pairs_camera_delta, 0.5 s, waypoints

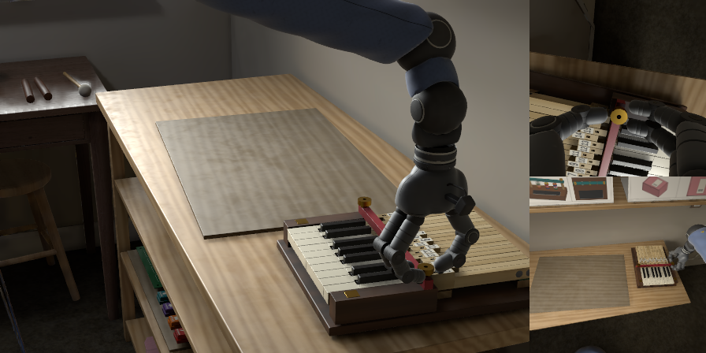R 246 147 1340, 0 93 37, -92 15 -37, 29, tips 0 -26 159, 15 25 160, -15 25 160. Base. Camera 714, -1 -93 -37

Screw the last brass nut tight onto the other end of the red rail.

position x=-1 y=+0 z=+1 rotation rx=-0.1 ry=-49.5 rz=-20.1 grip=-5 thumb thumb_x=+0 thumb_y=+3 thumb_z=+0 index index_x=+0 index_y=-2 index_z=+0 middle middle_x=+0 middle_y=-2 middle_z=-1 | base forward=+0 left=+0 turn_left=+0.0
